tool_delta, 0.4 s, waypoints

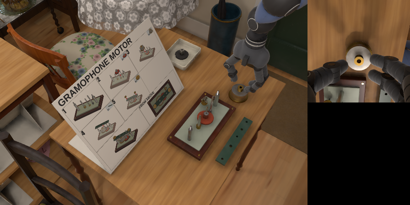R 275 798 657, 0 100 0, 80 0 -60, 36, tips 0 -30 177, 15 28 178, -15 28 178. Base. Camera 882, -3 81 58, 100 4 0

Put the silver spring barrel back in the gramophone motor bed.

R500499552500500500531t500485500i500516500m500516500 B500500500
